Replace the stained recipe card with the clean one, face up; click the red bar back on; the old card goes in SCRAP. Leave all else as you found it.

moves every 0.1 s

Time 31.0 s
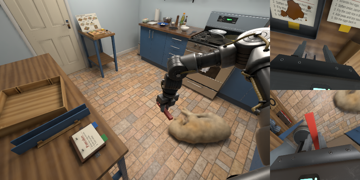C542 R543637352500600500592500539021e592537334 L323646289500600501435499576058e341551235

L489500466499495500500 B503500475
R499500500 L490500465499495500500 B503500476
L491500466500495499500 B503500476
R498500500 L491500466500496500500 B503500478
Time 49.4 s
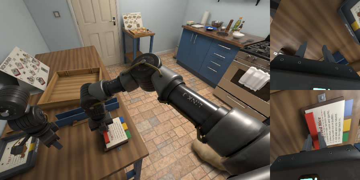C542 R456652326500600500591500542021e510554327 L406639304500600500418500557052e359544275

R500500500
R501505500
R501509500
R501511500
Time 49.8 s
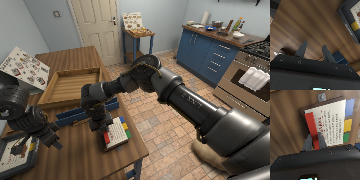C542 R456654326500600500591500542021e510555327 L406639304500600500418500557052e359544275

R501511499
R500511499
R500510500
R500512500
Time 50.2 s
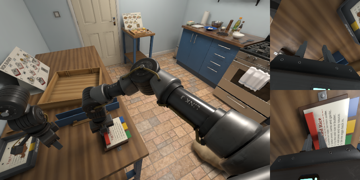C542 R456657326500600500591500542021e509558327 L406639305500600501418499557052e359544276

R500515500
R500515500
R500514500
R500506500
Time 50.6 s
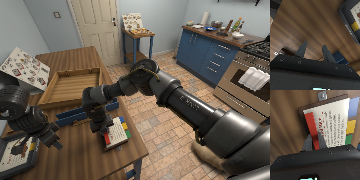C542 R456657327500600500591500542021e509558327 L405639305500600501418499557052e359544277

R500498500
R500497500
hold
R500496500
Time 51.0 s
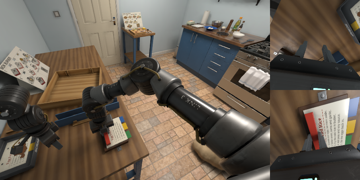C542 R456657326500600500591500542021e510557326 L406639304500600500418500557052e359544275

hold
R500497500500500500529
R500498500
R500497499
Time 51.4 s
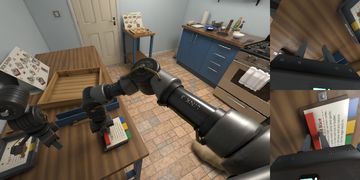C542 R456657326500600500591500542038e510557327 L406639304500600500418500557052e359544275

R501489499
R501477500
R504465501
R510461502
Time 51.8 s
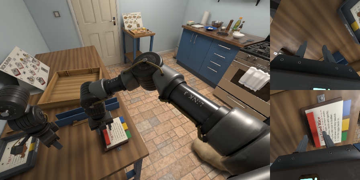C542 R457648326500600500591500542050e512551328 L406639304500600500418500557052e360544275

R524468505e524472511
R538480508
R547488511
R549492512
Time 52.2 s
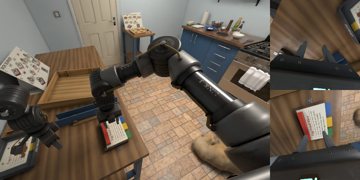C542 R471638329500600501591500542050e526542334 L406639305500600500418500557052e359544276

R549493512
R545493510
R528495505
hold
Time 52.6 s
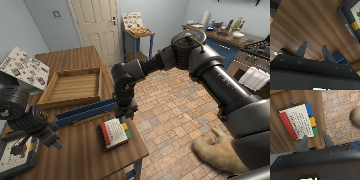C542 R488635333500600500591500542050e542539338 L406639304500600500418500557052e359544275

R500500500
hold
hold
hold
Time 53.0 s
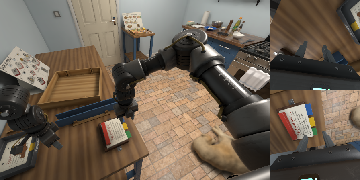C542 R488635333500600500591500542050e543539338 L406639304500600500418500557052e360544275

hold
hold
hold
hold
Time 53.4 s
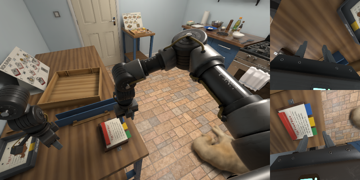C542 R488635333500600500591500542050e543539338 L406639304500600500418500557052e359544275

hold
hold
hold
hold
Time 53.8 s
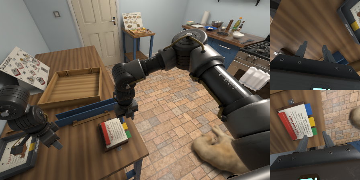C542 R488635333500600500591500542050e542539338 L406639304500600500418500557052e359544275

hold
hold
hold
hold
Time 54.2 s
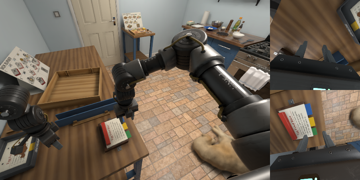C542 R488635333500600500591500542050e543539338 L406639304500600500418500557052e359544275

done
